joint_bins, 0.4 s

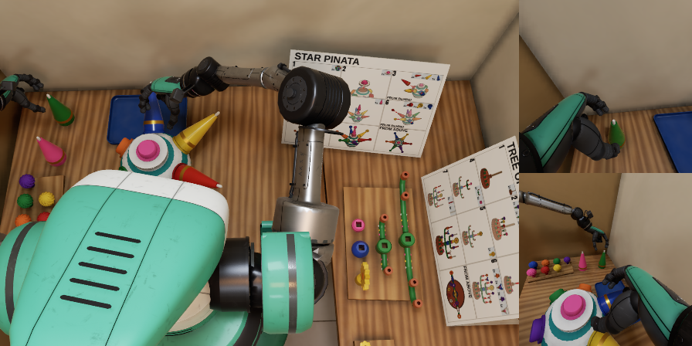R joints 119 11 -142 88 -157 -24 -58, 466 85 266, -33 34 -88, 61 79 7, 64, tips 15 7 124, 24 86 125, 6 86 125, -10 40 66, -21 39 60. L joints 49 60 -56 59 100 -35 5, 597 450 156, 14 -44 -89, -96 -28 -1, 63, tips 15 -8 125, 24 -86 126, 6 -86 125, -10 -40 66, -21 -40 59. Torso joints 346. Base. Camera -131 -160 1312, 38 0 -92, -2 -100 0

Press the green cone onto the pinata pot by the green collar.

154 99 123 153 129 158 110 170 128 128 128 128 128 128 128 128 128 128 128 128 128 128 128 128 121 120 116 112 144 158 167 128 128 128 128 128 128 128 128 128 128 128 128 128 128 128 128 128 128 128
